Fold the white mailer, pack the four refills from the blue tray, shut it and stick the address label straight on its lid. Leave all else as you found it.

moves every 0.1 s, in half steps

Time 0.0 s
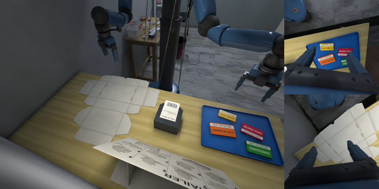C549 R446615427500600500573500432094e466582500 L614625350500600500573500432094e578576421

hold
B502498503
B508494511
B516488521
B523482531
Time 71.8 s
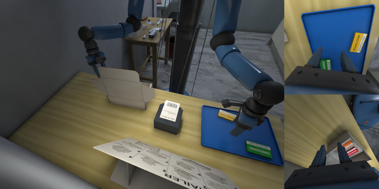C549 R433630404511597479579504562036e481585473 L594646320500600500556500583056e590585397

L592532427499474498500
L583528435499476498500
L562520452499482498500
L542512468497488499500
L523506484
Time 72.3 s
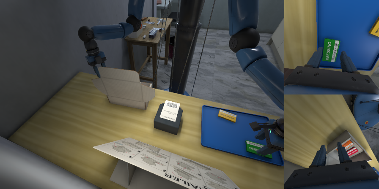C549 R433630404511597479579504562036e481585473 L616654303500600500537500593056e599575378

hold
L500498500
hold
hold
hold
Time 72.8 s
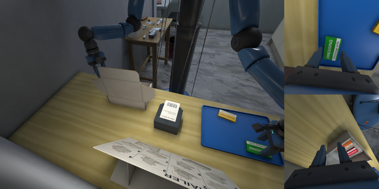C549 R433630404511597479579504562036e481585473 L617654302500600499536501593056e599574378

L502502499
hold
hold
L499498498
hold
hold
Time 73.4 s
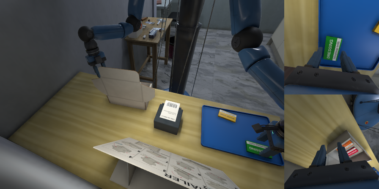C549 R433630404511597479579504562036e481585473 L617654302500600499536501593056e599574377

L500516500
L502532499
L502534499
L501528502
L500514500
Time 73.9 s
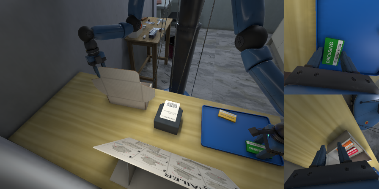C549 R433630404511597479579504562036e481585473 L617661302500600499536501593056e600571374

L500504500
hold
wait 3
L500500500500500500494
hold
hold
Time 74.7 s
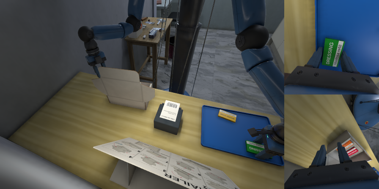C549 R433630404511597479579504562036e481585473 L617662302500600499536501593056e600571373

hold
hold
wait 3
L500470500
L498442504
L482424517500504500500
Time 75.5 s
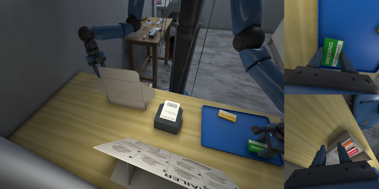C549 R433630404511597479579504562036e481585473 L617658301500600499536501593051e599574377

L463418531502510499500
L435436555502520499500
L409462574501526502500
L396478584501530502500
L393482586502532499500
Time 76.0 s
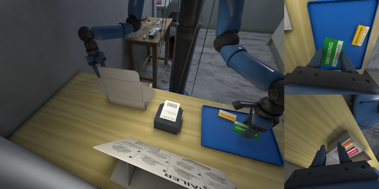C549 R433630404511597479579504562036e481585473 L597641317500600499553501585051e590585397

L393484586502532499500
L395484585501530502500
L396486587501530502500
L396488587503532501500
L393492586503532501500
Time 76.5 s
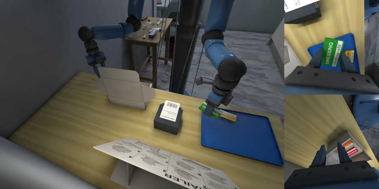C549 R433630404511597479579504562036e481585473 L568637340501600499576500565051e585590418

L393496586501532502500
L393500586501532502500
L395502585501532502500
L395504585501532502500
L392504584501532502500
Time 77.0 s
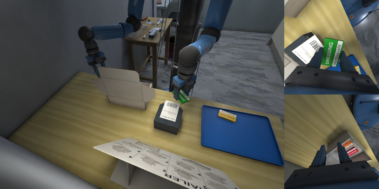C549 R433630404511597479579504562036e481585473 L541636361500600499591500542051e586591427

L386502579502532499500
L383502569502532499500
L376502557501532502500
L370502547501534502500
L367500539501534502500
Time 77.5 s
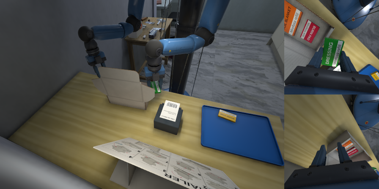C549 R433630404511597479579504562036e481585473 L506637381501600499599499510051e574589421

L365500531501534502500
L365500526501534502500
L366502525501534502500
L383524522501530502500
L404552519501524502500
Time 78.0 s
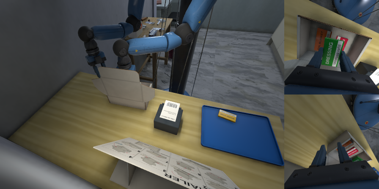C549 R433630404511597479579504562036e481585473 L470640387501600499598499479051e546579414

L440580512501516502500
L475600505
L497580502
L500542500
L500516500
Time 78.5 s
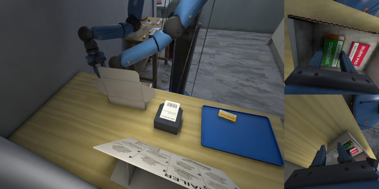C549 R433630404511597479579504562036e481585473 L462659389500600500596500473051e533571412

hold
hold
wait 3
L500500500500500500508
hold
hold
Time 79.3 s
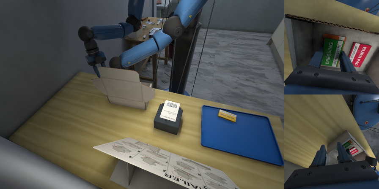C549 R433630404511597479579504562036e481585473 L462660389500600500596500473051e533571412

hold
hold
hold
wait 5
L499498503
hold
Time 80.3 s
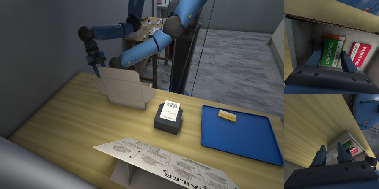C549 R433630404511597479579504562036e481585473 L462660389500600500596500473059e533571412

hold
L502500499
L502498499500500500492
L500474500
L500442500
L512416497500498500500
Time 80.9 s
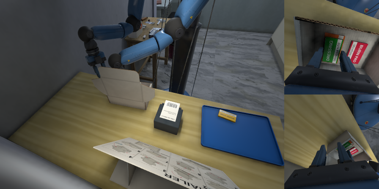C549 R433630404512597479579504562036e481585473 L462653389499600500596500473051e536574413

L530402496499494498500
L566422489499486498500
L603458481500476500500
L626484477502472499500
L632496476502472499500
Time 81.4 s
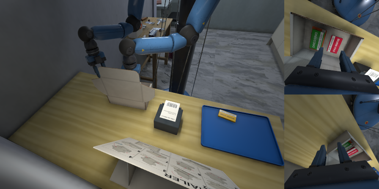C549 R433630404512597479579504562036e481585473 L479637386499600499599501486051e557585416

L634500475499470498500
L633500473499470498500
L631500470499470498500
L629500466499468498500
L627500460502466499500
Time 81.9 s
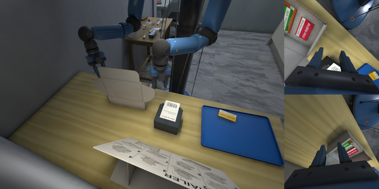C549 R433630404512597479579504562036e481585473 L516636379499600499599501514051e583591425

L627500456502464499500
L625500452499464498500
L623500449499464498500
L622502447499464498500
L622508447499464498500
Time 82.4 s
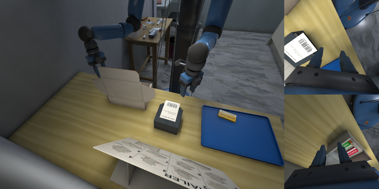C549 R433630404511597479579504562036e481585473 L550636366499600500589501546051e590591435

L622518447499464498500
L622530447499464498500
L618540449499466498500
L615548451499466498500
L607552453498468497500
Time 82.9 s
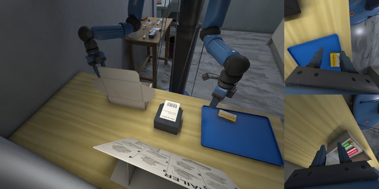C549 R433630404511597479579504562036e481585473 L586645351499600500567501574051e587591431

L596550458498472497500
L576540467501478497500
L554528478499484498500
L530516487499490498500
hold
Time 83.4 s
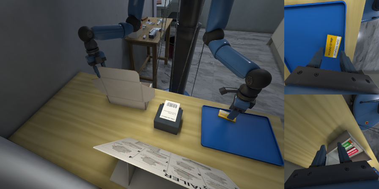C549 R433630404511597479579504562036e481585473 L604654344500600500552500586051e588591422

L503500501
hold
hold
L503512498
L510528494
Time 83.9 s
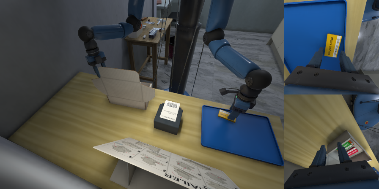C549 R433630404511597479579504562036e481585473 L604656343500600500552500586051e588591422

L511534496
L504530500
L500518500
hold
L500500500
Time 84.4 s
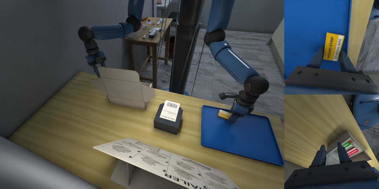C549 R433630404511597479579504562036e481585473 L606662343500600500552500586051e589590420

hold
L500500500500500500492
hold
hold
hold
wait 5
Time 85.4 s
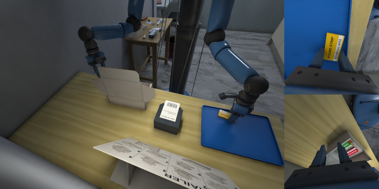C549 R433630404511597479579504562036e481585473 L606662343500600500552500586044e589590420

hold
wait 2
L500472500
L497442502
L482422508500504500500
L460414519500512500500
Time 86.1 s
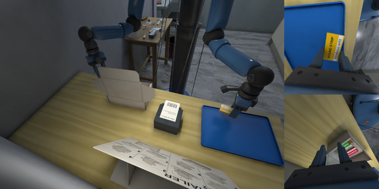C549 R433630404511597479579504562036e481585473 L604651343500600499553500585044e588591422

L427430534500522500500
L396454545501530502500
L383468550501534502500
L382476551500534500500
L380482552500536500500
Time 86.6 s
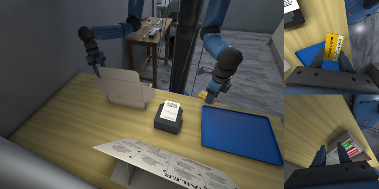C549 R433630404511597479579504562036e481585473 L574637356501600499576500565044e588591434

L380488552501536502500
L380494552503536501500
L378498553503536501500
L377502551501536502500
L377504551501534502500
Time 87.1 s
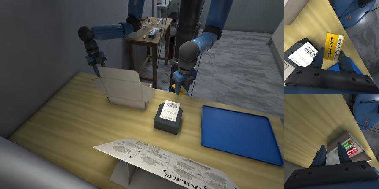C549 R433630404511597479579504562036e481585473 L540636370501600499593499536044e590591432

L375504548501536502500
L374502542501538502500
L372502536502540503500
L369502530502542503500
L367502522501544502500
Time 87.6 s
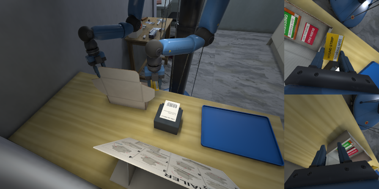C549 R433630404511597479579504562036e481585473 L505637380501600500600499499044e576590422

L370506516500542500500
L386530511501538502500
L412560508501530502500
L449588504501518502500
L482600501
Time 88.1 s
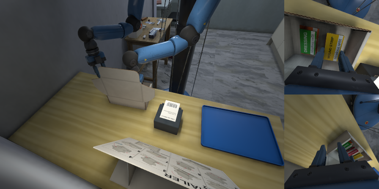C549 R433630404511597479579504562036e481585473 L482652382501600500596499473044e555584414

L500574500
L502536499
L500512500
hold
hold
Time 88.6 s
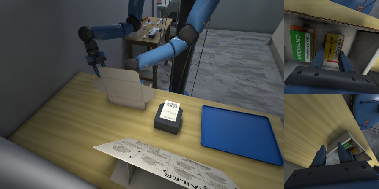C549 R433630404511597479579504562036e481585473 L482660382500600500596500473044e553583414

L500502500
hold
L502500499500500500509
hold
hold
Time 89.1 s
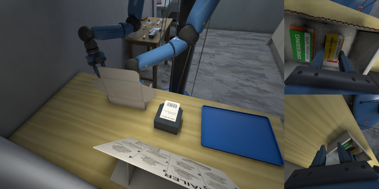C549 R433630404511597479579504562036e481585473 L482660382500600500596500473052e553583414

hold
hold
hold
L500454504
L501410506
L501396506
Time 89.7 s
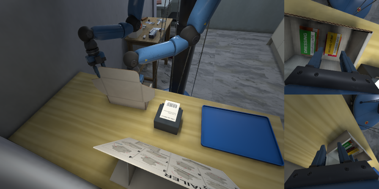C549 R433630404512597479579504562036e481585473 L482650382500600500596500473053e555584415

L501404506
L502440503
L501480502
hold
hold
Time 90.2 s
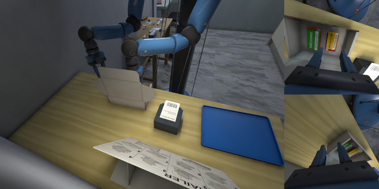C549 R433630404511597479579504562036e481585473 L483637383500600500596500473053e556584415

B500497502
B499491507
B497483514
B495475521
B494467527
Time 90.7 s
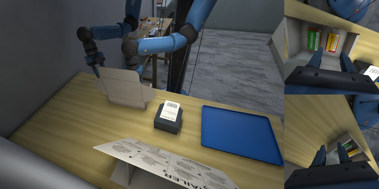C549 R432630404512597480576504565036e477585475 L482637385500600500597500477053e554584420

B493461533
B493457537
B493454539
B493452541
B492452541
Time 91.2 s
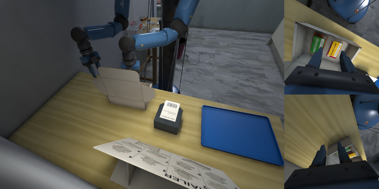C549 R426630405515597482565504576036e461585482 L478637394500600500600500492053e545584438

B492454540
B493457537
B494462533
B495468528
B496475522
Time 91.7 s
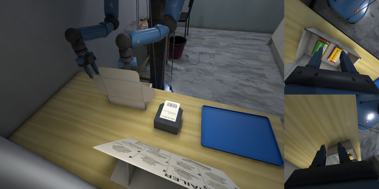C549 R420630404518597484554504584036e445585485 L474637401500600500600500505053e534584453

B497483514
B498492507
hold
hold
hold
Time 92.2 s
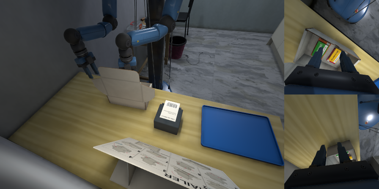C549 R420630404518597484553504585036e442585485 L474637401500600500600500507053e532584456

hold
hold
L500498500500502500483
R501498497 L515494489497516502500
R506494494499502498500 L533490474493532504500
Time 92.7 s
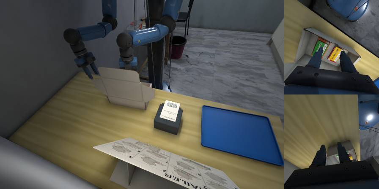C549 R420630404518597484553504585036e442585485 L475636400499600499600501502053e533585457

R508492490498504497500 L549486462491548508500
R509490488498504497500 L560484456489558509500
R509490488500504496500 L562482452487562510500
R506492487500504496500 L560482453487564510500
R505492488498504497500 L559482454486564508500
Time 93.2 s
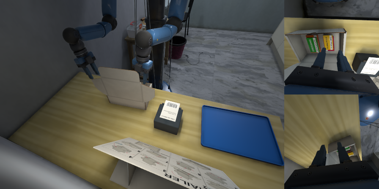C549 R422628400521596482556503583036e441585483 L493631387486599491583506445036e542587459

R505490488497504495500 L559482454488564507500
R507490489497504495500 L559480454489564509500
R507490489498504497500 L561480455487564510500
R506490487498502497500 L561482455486564508500
R505490485500500496500 L557480455488564507500
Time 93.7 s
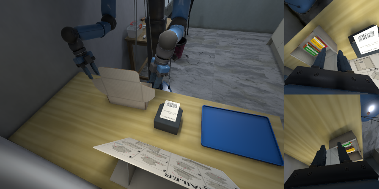C549 R424625397524595479559503581036e441584482 L508627376474596491541503409036e548587455

R502488476500492496500 L545480450492564510500
R497486463499480494500 L529480443494564510500
R490484448500468493500 L507480438500558507500
R484482442503460494500 L490480439503552505500
R486484453501464495500 L485482451502540503500
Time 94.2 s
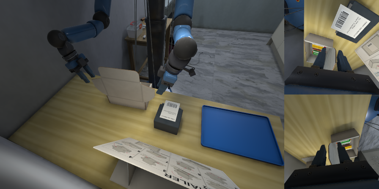C549 R422621384534593488536498593036e434575467 L513621359464593508481502402036e548578434

R491488468500474496500 L490488467501526502500
R496492489501486497500 L495492487501512502500
R500494500500496500500 L500494500500504500500
hold
hold
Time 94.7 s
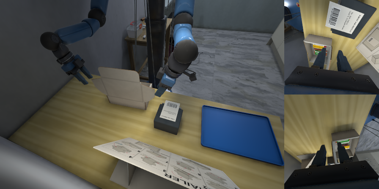C549 R422619382537593492527498596036e431569460 L512619356465593512472502404036e547573427

hold
hold
R499502498 L501502497
R501502497
L503500501
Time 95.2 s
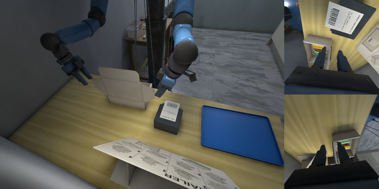C549 R421620381537593492527498596036e431569460 L512620355465593512472502404036e547573427

hold
hold
hold
R527500491 L475500505
R555498484 L450498513
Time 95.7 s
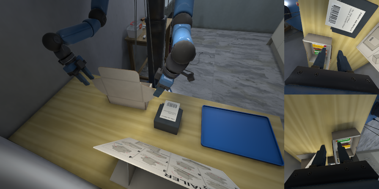C549 R424620380537593492527498596036e432569459 L511620356465593512473502404036e546573427

R564498483 L440498517
R558498484 L446498515
R536498490 L468498509
R512498497 L490498503
hold
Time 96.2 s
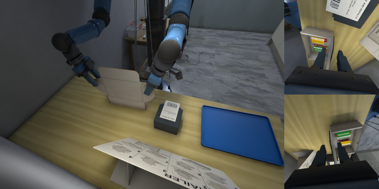C549 R436620377537593492527498596036e437570458 L500620359465593512472502404036e542573428

hold
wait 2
R501498502 L501498502
R502496503 L502498503
L502498503
R500498500498500501500
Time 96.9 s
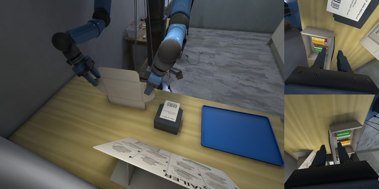C549 R436619377537593492527498596036e438570459 L500619359465593512472502404036e542574428

R498500501
hold
R500500500500500500464 L500500500500500500464
hold
L500498500
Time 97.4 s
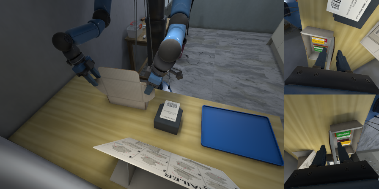C549 R436619377536593491527498596036e438570459 L500619359465593512472502404032e542574428

hold
hold
hold
hold
hold
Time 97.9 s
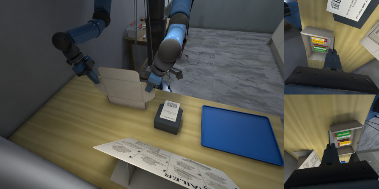C549 R436619377536593491527499596002e438570459 L500619359465593512472502404002e542574428

R502500503500508500500 L499500503500492500500
R504500507500524500500 L501500506500474500500
R506500510500542500500 L500500512500458500500
R508500514500558500500 L500500516500444500500
R511500515501566502500 L499500519500434500500
